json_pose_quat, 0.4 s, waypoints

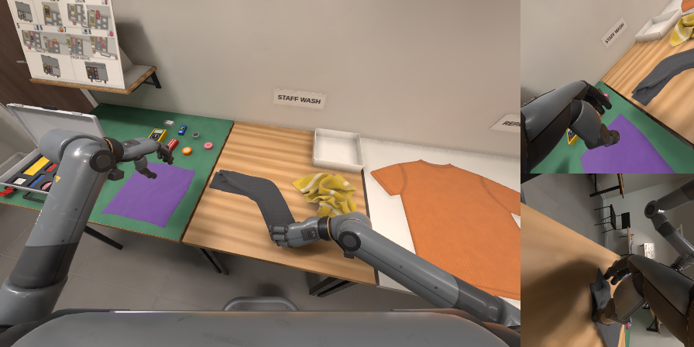R 363 -82 817, 56 35 -75, -44 89 10, 62, tips 15 7 124, 27 86 125, 6 86 125, -16 86 121. L 499 306 975, 9 -4 -99, -88 47 -10, 44, tips 16 -17 123, 26 -77 125, 6 -77 124, -15 -77 121. Base. Head 0 53. Camera 123 0 1436, 61 0 -80, 0 -100 0
{"right": {"position": [0.363, -0.082, 0.817], "rotation": [0.331, -0.194, 0.915, 0.124], "gripper": 0.062, "thumb": [0.015, 0.007, 0.124], "index": [0.027, 0.086, 0.125], "middle": [0.006, 0.086, 0.125], "ring": [-0.016, 0.086, 0.121]}, "left": {"position": [0.499, 0.306, 0.975], "rotation": [0.030, -0.512, 0.858, -0.041], "gripper": 0.044, "thumb": [0.016, -0.017, 0.123], "index": [0.026, -0.077, 0.125], "middle": [0.006, -0.077, 0.124], "ring": [-0.015, -0.077, 0.121]}, "base": [0.000, 0.000, 0.000], "head": [0.000, 0.920]}

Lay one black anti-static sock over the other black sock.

{"right": {"position": [0.363, -0.083, 0.810], "rotation": [0.324, -0.199, 0.916, 0.127], "gripper": 0.010, "thumb": [0.019, 0.045, 0.117], "index": [0.025, 0.065, 0.122], "middle": [0.006, 0.073, 0.123], "ring": [-0.015, 0.077, 0.121]}, "left": {"position": [0.500, 0.306, 0.975], "rotation": [0.029, -0.511, 0.858, -0.041], "index": [0.027, -0.077, 0.124], "ring": [-0.016, -0.077, 0.121]}}
